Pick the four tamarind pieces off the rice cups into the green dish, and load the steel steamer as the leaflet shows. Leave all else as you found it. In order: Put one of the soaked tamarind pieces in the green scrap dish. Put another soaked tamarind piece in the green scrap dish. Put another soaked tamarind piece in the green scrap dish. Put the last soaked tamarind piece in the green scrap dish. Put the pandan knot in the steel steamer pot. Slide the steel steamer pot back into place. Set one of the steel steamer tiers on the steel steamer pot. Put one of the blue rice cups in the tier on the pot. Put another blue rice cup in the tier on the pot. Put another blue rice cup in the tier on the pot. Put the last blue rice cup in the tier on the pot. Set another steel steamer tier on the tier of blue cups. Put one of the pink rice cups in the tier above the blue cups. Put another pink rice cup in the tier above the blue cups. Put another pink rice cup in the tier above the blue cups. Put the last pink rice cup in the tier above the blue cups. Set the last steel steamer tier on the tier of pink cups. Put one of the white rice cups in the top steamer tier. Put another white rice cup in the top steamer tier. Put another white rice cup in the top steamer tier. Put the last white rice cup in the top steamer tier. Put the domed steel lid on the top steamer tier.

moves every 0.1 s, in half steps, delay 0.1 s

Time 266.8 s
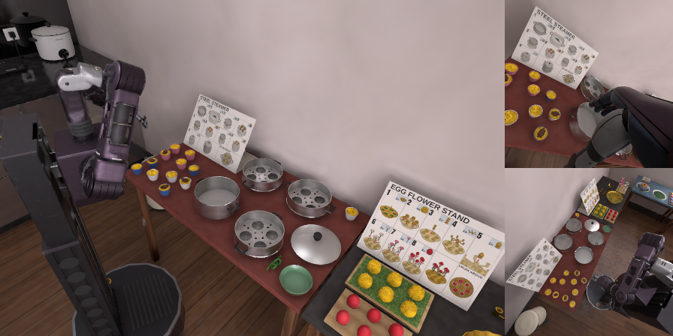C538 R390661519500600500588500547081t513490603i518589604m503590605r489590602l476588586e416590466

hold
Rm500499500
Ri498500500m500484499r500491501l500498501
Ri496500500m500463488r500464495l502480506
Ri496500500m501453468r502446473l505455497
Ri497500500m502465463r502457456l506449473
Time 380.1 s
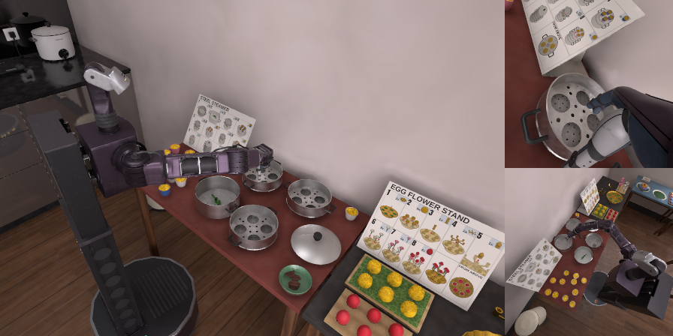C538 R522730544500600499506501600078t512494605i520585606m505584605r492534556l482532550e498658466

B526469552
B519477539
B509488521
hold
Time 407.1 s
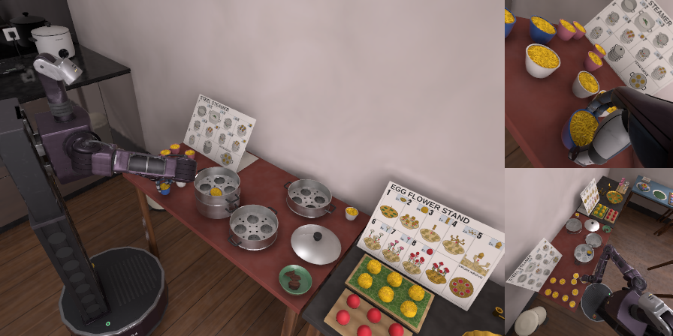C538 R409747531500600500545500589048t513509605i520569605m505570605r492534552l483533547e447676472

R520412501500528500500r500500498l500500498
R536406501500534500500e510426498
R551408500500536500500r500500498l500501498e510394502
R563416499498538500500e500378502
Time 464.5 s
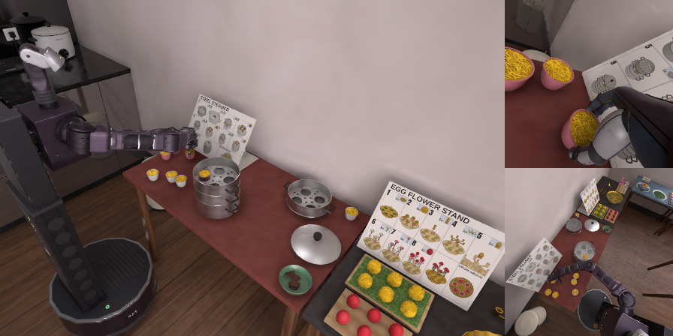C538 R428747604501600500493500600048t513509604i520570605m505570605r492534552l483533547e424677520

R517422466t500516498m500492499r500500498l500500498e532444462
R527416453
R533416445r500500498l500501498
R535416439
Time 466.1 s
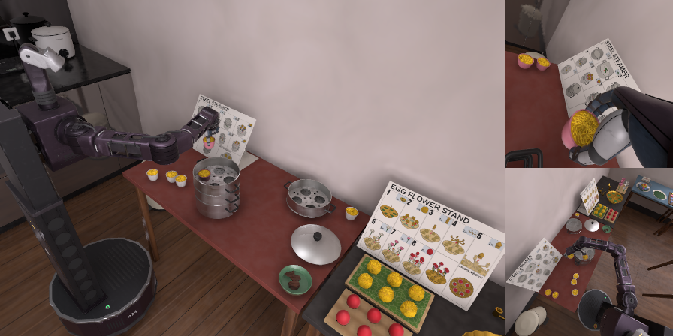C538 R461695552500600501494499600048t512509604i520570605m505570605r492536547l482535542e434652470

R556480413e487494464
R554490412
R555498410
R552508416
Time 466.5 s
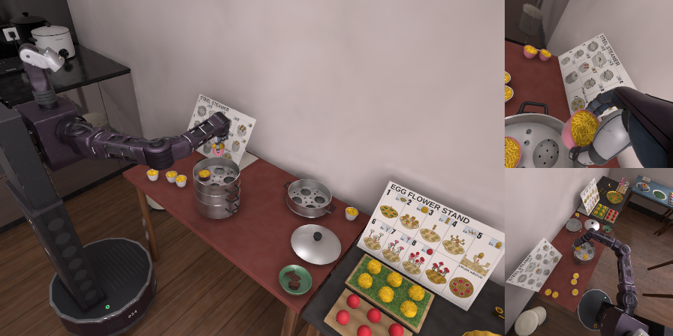C538 R475691531500600501494499600048t512509604i520570605m505570605r492536547l482535542e432652462

R549516423
R537526440
R525530458
R511520479498502499500
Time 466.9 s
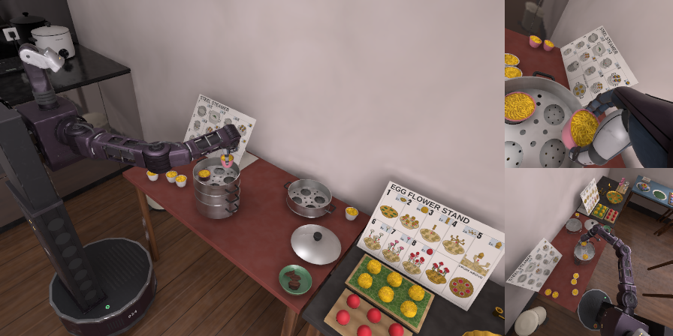C538 R484695517500600501494499600048t512509604i520570605m505570605r492536547l482535542e431653460

R501506494
hold
hold
R499524502
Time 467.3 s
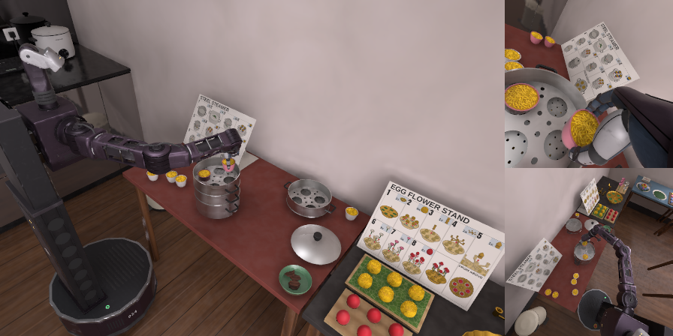C538 R485697515500600500495500600048t512509604i520570605m505570605r492536547l482535542e431654460

R501552503
R501564503
R501562503
R499552502
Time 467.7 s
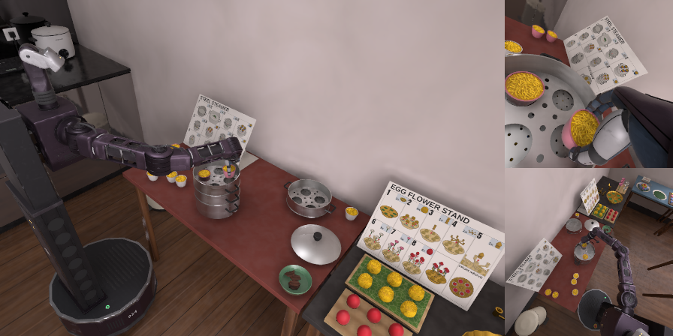C538 R486708515500600500495500600048t512509604i520570605m505570605r492536547l482535542e431657461

R498540499
R496526500e504504506
R496516500
R497504501
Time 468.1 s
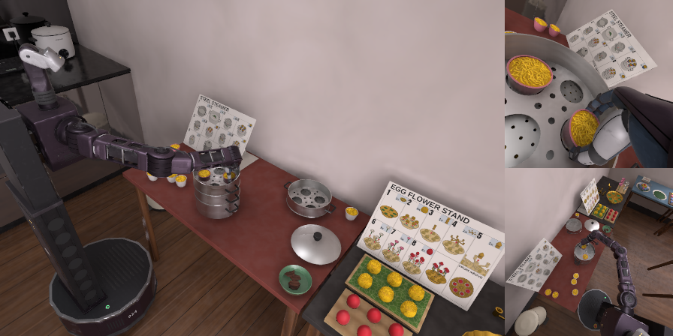C538 R486716515500600500495500600048t512509604i520570605m505570605r492536547l482535542e432660463

hold
hold
R497494501t502512499i500494500m499494499
R497488501t501504500i500498500m500498500
R497470501t500499500i500501500m500501500
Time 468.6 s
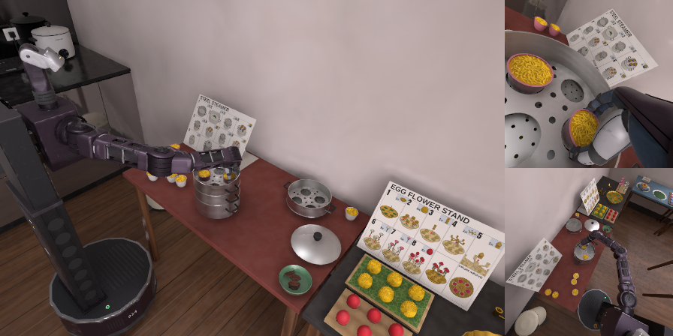C538 R486716515500600500495500600049t513509604i520570605m505570605r492536547l482535542e432660463

R495450502t499497500i500503500m501503500
R482436512500498500500t499495500i500505500m500505500
R468432528500496500500t500485499i500512500m500515499r500500503l500499503
R447450551500494500500m500512500r500499503
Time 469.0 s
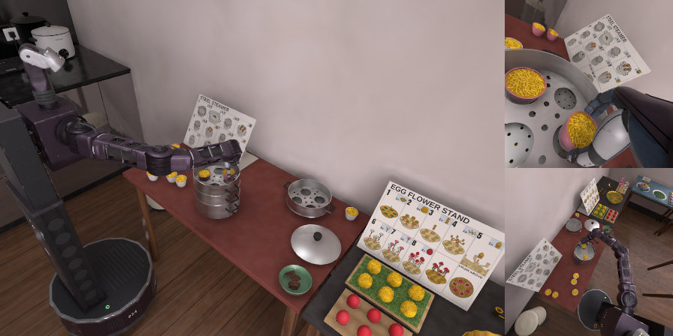C538 R485707516501600500494500600056t512505605i520573605m506573605r492536547l482535542e431657461

R429472567500494500500t500492500i500508500r500500504l501498505
R421486576500494500500m500501500r500499504l500499502
R418494578500494500500l501498503
R419502576500494500500
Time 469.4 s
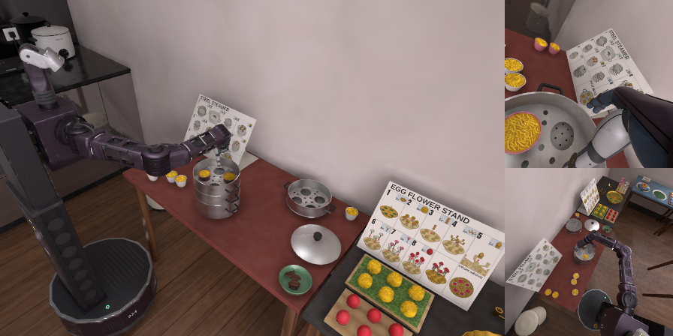C538 R474700527501600500491500600080t512493604i520585605m506585605r492535551l482533546e430655459

R419506576502494501500r500500502
R421510576502494501500l500500501
R421512576499492502500
R421516575499492502500r500499501
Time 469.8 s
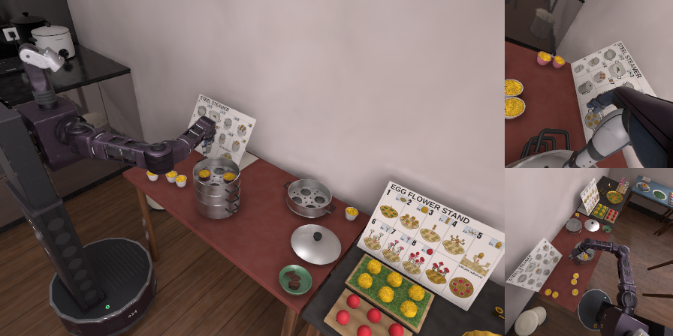C538 R455701545501600500486500599079t512494604i520585606m505584605r492534554l482532549e432656462

R421518577502494501500l500501501
R421520575502494501500
R421522575500494500500
R422526573500494500500e511480568
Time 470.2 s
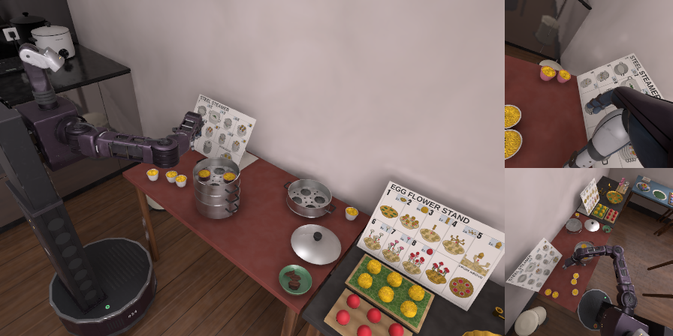C538 R439705560500600500481500598079t512494605i520585606m505584605r492533555l482533550e434657473

R422530573501494498500e506478575
R425530572501494498500e503494578
R425534572502494501500e497510582
R427536571502494501500
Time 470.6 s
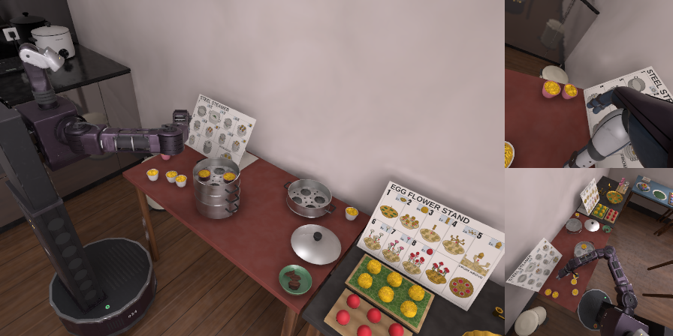C538 R423711576501600499477501597079t512494605i520585606m505584605r492533555l482533550e436655489

R426540570500494500500
R426546568501494498500
R430550565503494499500
R434556561502494501500
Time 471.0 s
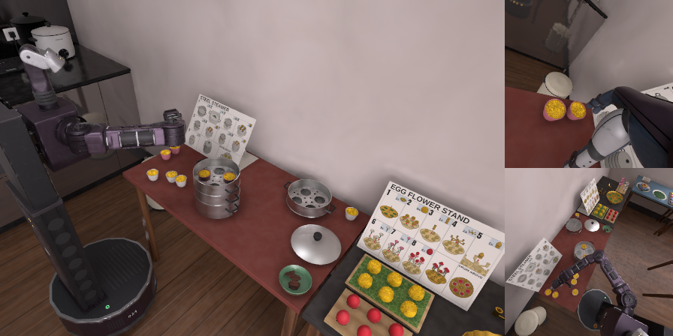C538 R409719589500600499473501596079t512494605i520585606m505584605r492533555l482533550e433659507

R444558552500494500500
R459558539501494498500
R474550524
R489530510
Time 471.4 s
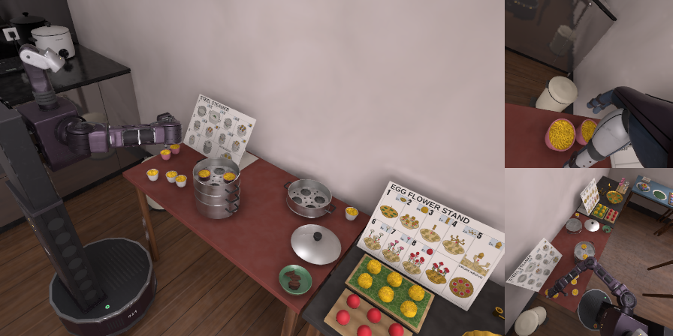C538 R396732601500600499468501595079t512494605i520585606m505584605r492533555l482533550e427668521

R495510502
Re499494502
hold
hold
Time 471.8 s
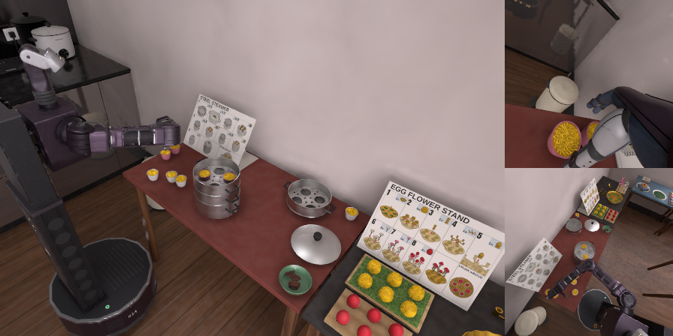C538 R394736603501600500468500595079t512494605i520585606m505584605r492533555l482533550e425670523

R500528500t500505500i500496500m500495500
R500552500
R498558499i500497500m500495500
R498550499t500503499i500497499m500497500
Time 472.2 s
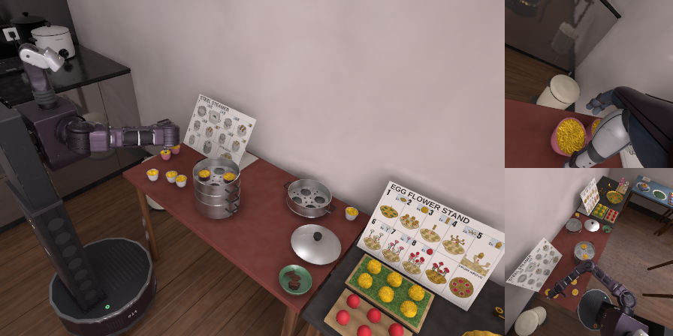C538 R395742603501600500468500595071t512498605i520581606m505581605r492533555l482533550e424673523

R500534500t500501500i499500500
R498522499t500507501i500497500m500496500r500500499l500500499
R496510500t500501500i500498500m500499500r499500500l501500500
R497504501l500500501
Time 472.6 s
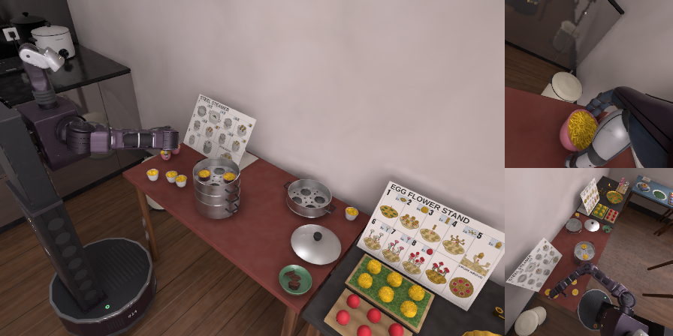C538 R395749603501600500468500595067t513500604i520580605m505578605r492533555l482533550e422678524

Rl500500501
Rm500501500
R498498499t500505500i500495500m500495500
hold
Rt500506500i500495500m500495500
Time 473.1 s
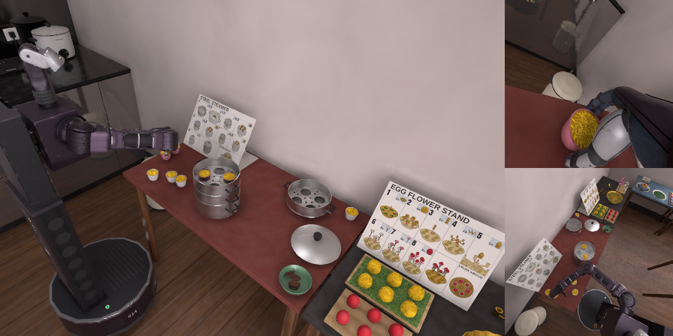C538 R395751603501600500468500595062t513502604i520576605m505576605r491533555l482533550e422678524

Rt500505500i500495500m500495500
Rt500505500i500495500m500495500
Rt500501500i500499500m500495500
Rt500505500i500499500m500499500l500500499
Rt501512499i500496500m500497499r500500498l500500498
R497496501t501517499i499493500m500494499l501500498
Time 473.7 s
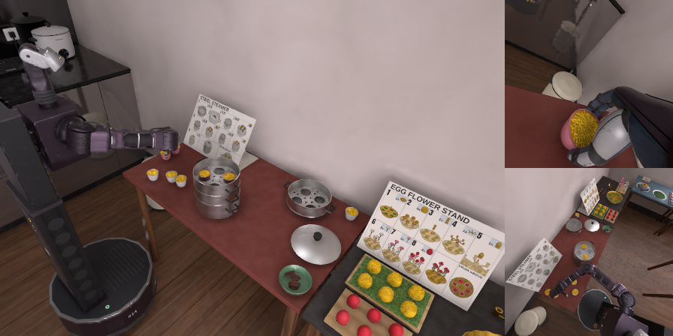C538 R395750603501600500468500595050t513507604i520570605m505570605r491533555l482533550e422678524

R498478499r500500497l501500498
R499456497500504500500t501516498i499491499m500491498l501501498
R510440487500516500500r500500498
R523434477500528500500t500515498r500500498l500500498e528462466
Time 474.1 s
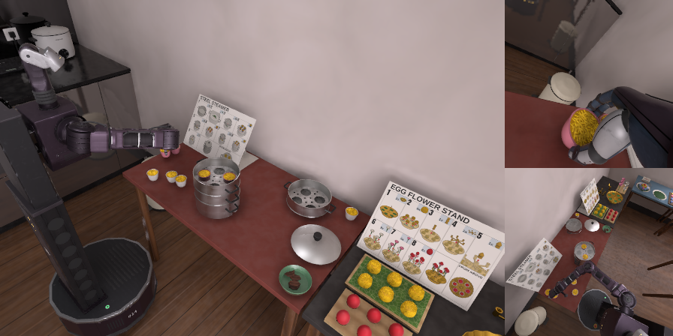C538 R395745602501600500470500595048t513510605i520570605m505570605r491533552l482534547e423676523

R532432466500534500500m500492499r500500498l500500498
R537434460500536500500
R543436456500538500500t501516498r500501498l500501498
R546440455500536500500
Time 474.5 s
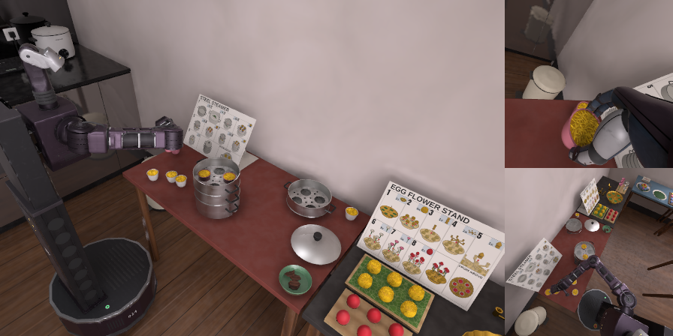C538 R403731595501600500495500600048t512509605i520570605m505570605r491533550l482534545e429669514

R546442455500536500500
R547446453500536500500r500501498l500501498
R550448452500536500500
R550450450498536499500
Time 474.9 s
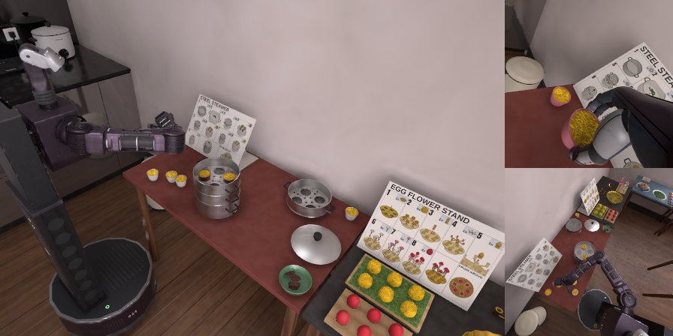C538 R414719585501600501521499598048t512509605i520570605m505570605r492535548l482535543e434664502

R553452449498538499500e508472447
R553456449500538500500r500501500e506470446
R554458447500536500500
R555458445498536499500
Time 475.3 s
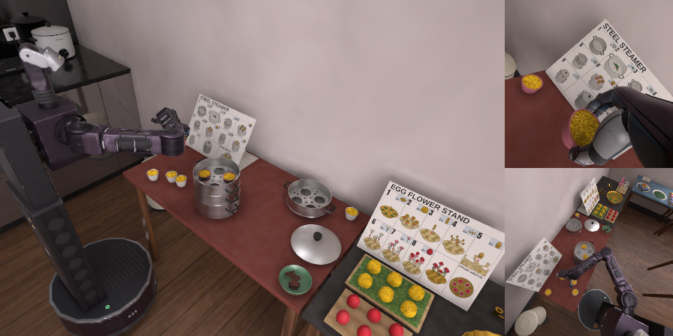C538 R425710574501600501547499588048t512509605i520570605m505570605r492535547l481535542e435659491

R555460445498538499500
R555464445500536500500
R557466444500536500500
R558468442498536499500
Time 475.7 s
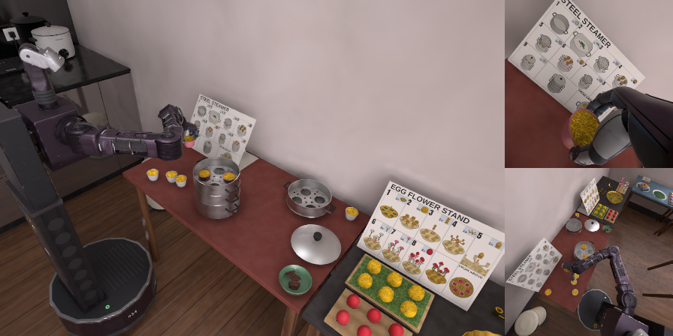C538 R438702563500600501569499572048t512509605i520570605m505570605r492536547l481535542e435655480

R560472443498538499500e493484462
R560474443500538500500e491472461
R561478441500538500500e490470463
R561480441498536499500e490474467
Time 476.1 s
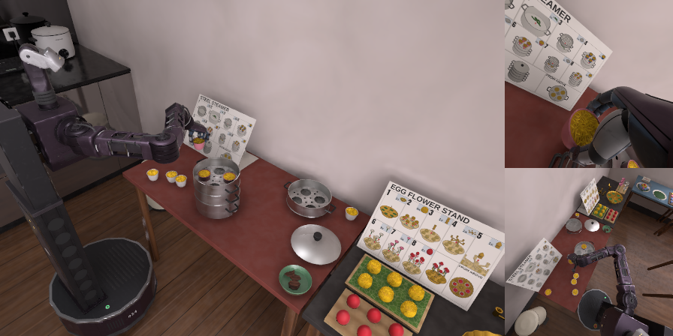C538 R449697552500600500584500554048t512509605i520570605m505570605r492536547l481535542e434652471

R561486441498536499500e490480467
R561492441501536498500e491482476
R560498443501536498500
R554502447500534500500
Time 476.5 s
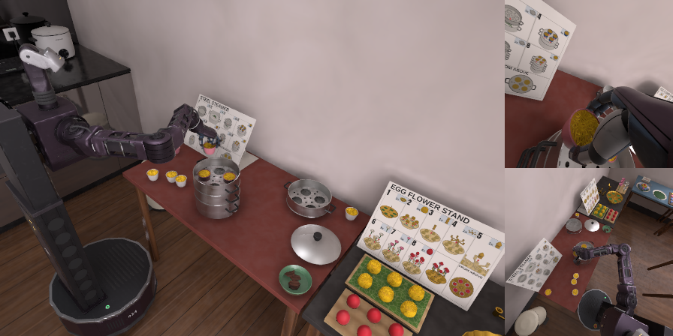C538 R465694538500600501596499527048t512509605i520570605m505570605r492536547l481535542e432647465

R543512458498528499500
R531518470498522499500
R515512485
hold
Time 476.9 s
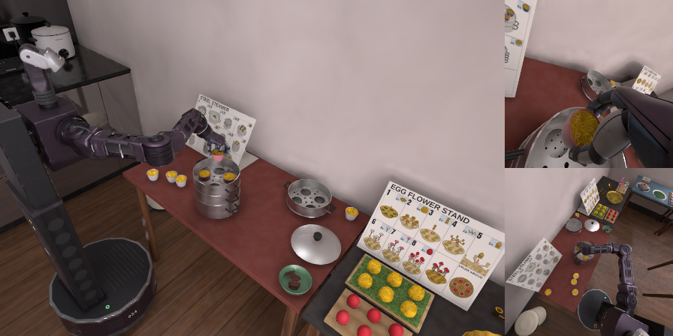C538 R473697530500600500600500508048t512509605i520570605m505570605r492536547l481535542e431648462

hold
R496498500501502498500
hold
R497500501500500500500
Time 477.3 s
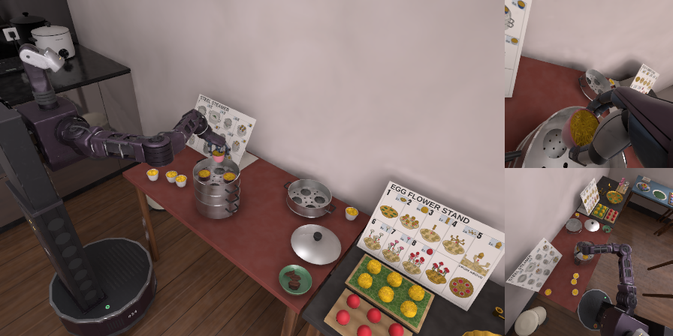C538 R474697530501600500600499507048t512509605i520570605m505570605r492536547l481535542e431648462

hold
hold
R499524502
R499550502
R499564502
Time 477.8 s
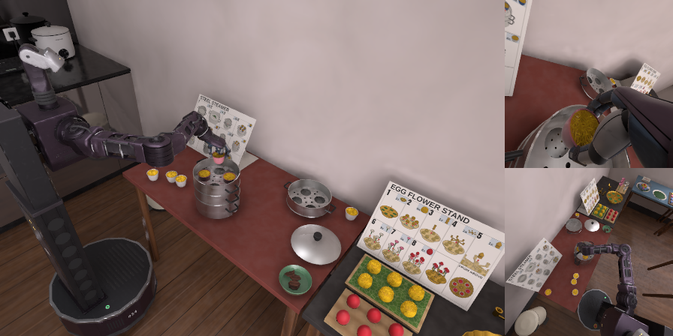C538 R474701530500600500600500507048t512509605i520570605m505570605r492536547l481535542e431649462

R497562501
R497552501
R498540499
R498526499
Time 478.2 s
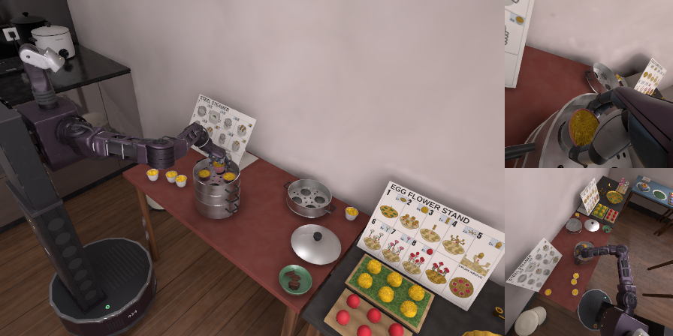C538 R474713530500600500600500507048t512509605i520570605m505570605r492536547l481535542e432653464

R497516501
hold
hold
hold
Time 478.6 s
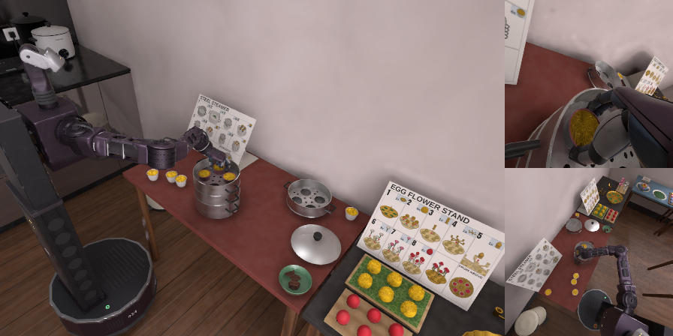C538 R474717530500600500600500507048t512509605i520570605m505570605r492536547l481535542e432654465

R498494499t501508500i499496500m500496500
R498488499t501500500i500499500m500499500
R497468501t500498500i500502500m500502500e497484497
R496450505t500496500i500504500m500504500
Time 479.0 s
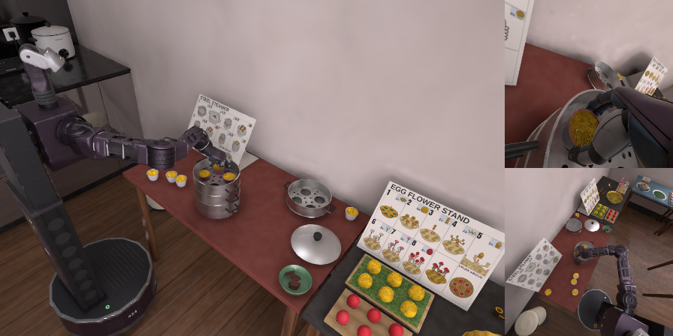C538 R474715530500600500600500507050t513508605i520570605m505570605r492536547l481535542e432654464

R490440524500492500500t499490500i500511500m500511500r500500501l500500501
R484446547498482499500t500485499i500515500m500515500r500499504l501498504
R475470576498472499500t500489500i500510500m500510500r500499503l500499503
R464498596500468500500t500496500r500499505l500499503
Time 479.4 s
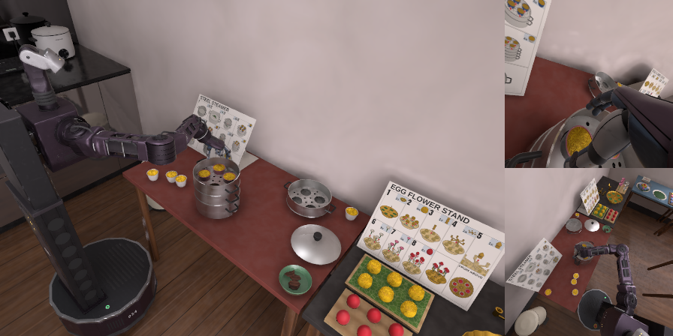C538 R472704537501600500599499516076t512495604i520585606m505583606r492535550l482534545e433650466

R457514603500466500500r500499504
R452520604500464500500r500499504e510498572
R448524599500464500500i500501499r500500502l500500501e506500570
R442526597500464500500l500500501e503502569
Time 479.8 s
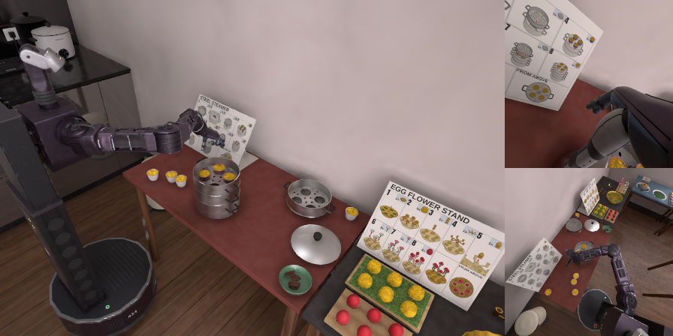C538 R463707558501600500592499540078t512494605i520583606m505585606r492534554l481534547e435649480

R439528593500464500500r500500501
R436528592502464501500l501500501
R433530588502466501500l501499503
R430532585500466500500e488514571
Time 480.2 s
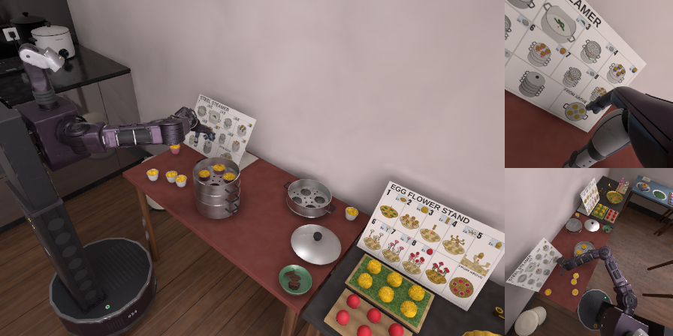C538 R450713578500600499578500563077t512494605i520581607m505585606r492534555l482534548e435651496

R427532582501464498500l500500501
R425532581501464498500
R423532575502466501500
R420534574502464501500e475520568
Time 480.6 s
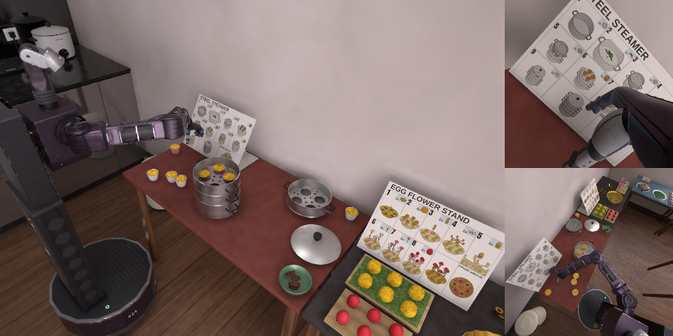C538 R435721595501600499559500580077t512494605i520581607m505585606r492534556l482533550e432654511

R417536569500464500500l500499501
R415536565500466500500
R415538559502466501500
R418538552502468501500
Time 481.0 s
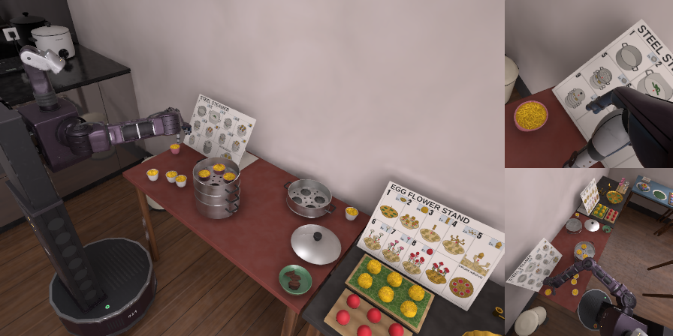C538 R417729610500600499537501593077t512494605i520581607m505585606r492534556l482532550e425659525

R433538538501474498500e466522542
R451534527501480498500
R473520512500488500500
R490508502
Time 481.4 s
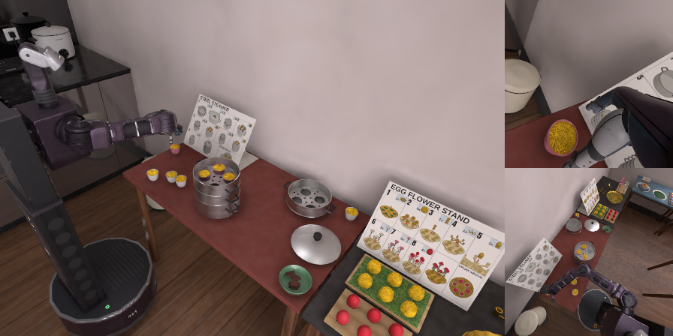C538 R406735617501600500521500598077t512494605i520581607m505585606r492534556l482532550e418665534

hold
R498498499
R497504501t500504500i500500499m500496500
R497526501i500496499
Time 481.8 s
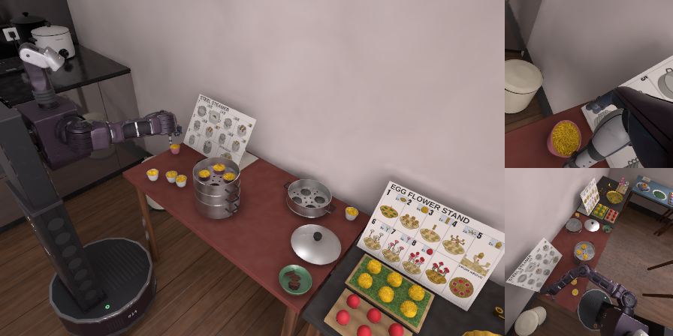C538 R405737617501600500519500598077t512494605i520581607m505585606r492534556l482532550e418665535

R498550499t500504500m500496500
R498556499t500504500i500501499m500496500
R498548499i500501499
R498534499t500503501i500501500l501500499
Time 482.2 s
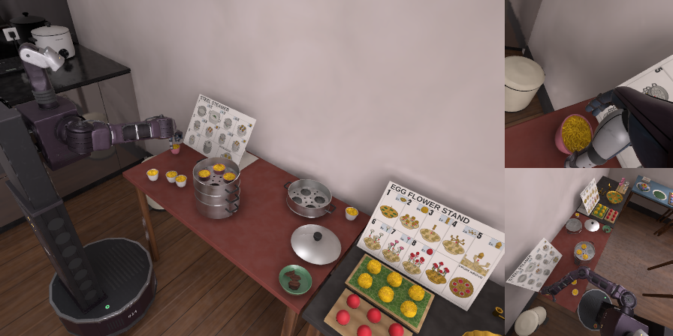C538 R405746617500600499519500598067t513500605i520579606m505579606r492534556l482532550e415671536

R498522499t500501500i500499500l501500500
Rt500504500i500501500m500498500l500500499
R498502499t500509500i500497500m500495499r500500498l500500498
Rt501514500i500495500m500492499
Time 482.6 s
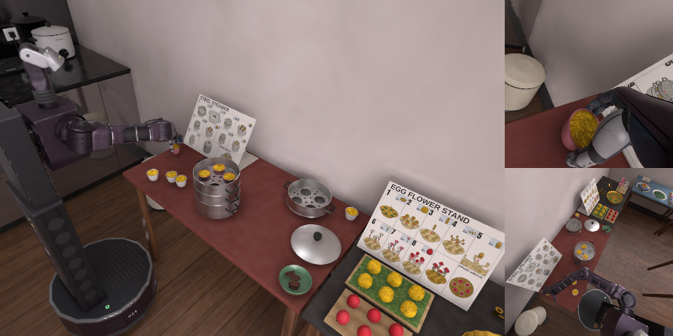C538 R405750617500600500519500598062t513503605i520578606m505577605r492534556l482532550e414675536

Rt500496499i500500499m500502500r500500501l500500501
Rr500500501l500500501
Rt500489499
Rt500503500i500495500m500495500
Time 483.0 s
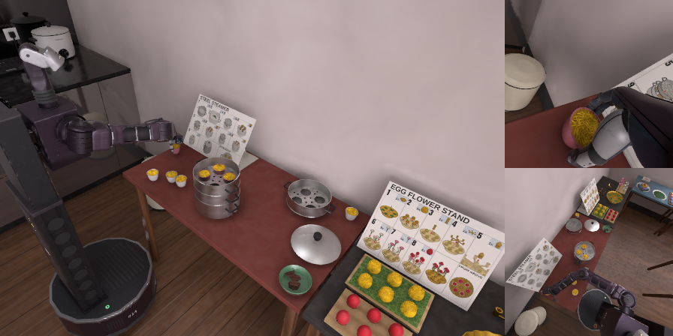C538 R405751617500600500519500598062t513503605i520577605m505577605r492533555l482532550e414675536

Rm500495500
Rt500505500i500494500m500495500
Rt500504500i500499500m500495500
Rt500504500i500501500m500495500
